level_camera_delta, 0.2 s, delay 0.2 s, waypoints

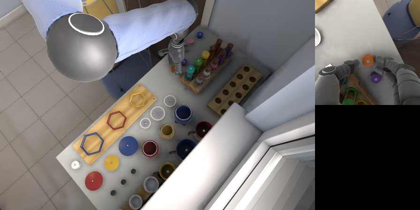R 54 837 528, -1 100 0, -20 0 98, 42, tips 0 -33 177, 15 32 178, -15 32 178. Base. Camera 1655, -4 94 35, 100 4 0

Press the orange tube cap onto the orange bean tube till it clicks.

R499515498500499500485t500509500i500493500m500493500 B500500501
